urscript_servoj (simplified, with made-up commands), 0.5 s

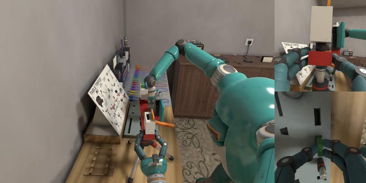R joints 121 83 -123 112 -76 60 43, 415 -327 61, -14 0 -99, -99 0 14, 4, tips 0 -11 144, 12 11 145, -12 10 146. L joints 95 83 -109 115 54 64 109, 444 122 276, 18 -92 34, -98 -19 0, 35, tips 0 27 145, 12 -26 146, -12 -25 146. Torso joints 419. Base. Camera 453 655 747, 6 -88 -47, -100 -8 1
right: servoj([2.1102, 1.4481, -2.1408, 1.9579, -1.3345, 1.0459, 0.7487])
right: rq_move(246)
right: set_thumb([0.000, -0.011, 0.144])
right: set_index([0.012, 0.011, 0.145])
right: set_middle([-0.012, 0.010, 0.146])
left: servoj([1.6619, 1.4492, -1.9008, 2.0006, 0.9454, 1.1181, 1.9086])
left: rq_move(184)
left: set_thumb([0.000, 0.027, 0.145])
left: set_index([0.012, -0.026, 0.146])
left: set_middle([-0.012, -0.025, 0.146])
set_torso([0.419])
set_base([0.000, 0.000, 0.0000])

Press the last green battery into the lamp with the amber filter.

right: servoj([2.3345, 1.5514, -2.0524, 1.9921, -1.1966, 1.3276, 0.7280])
right: rq_move(255)
right: set_thumb([0.000, 0.020, 0.124])
right: set_index([0.012, -0.013, 0.133])
right: set_middle([-0.012, -0.016, 0.132])
left: servoj([1.6591, 1.4442, -1.9009, 2.0008, 0.9531, 1.1111, 1.9052])
left: rq_move(213)
left: set_thumb([0.000, -0.008, 0.129])
left: set_index([0.012, 0.001, 0.136])
left: set_middle([-0.012, 0.004, 0.133])
set_base([0.000, 0.000, -0.0001])
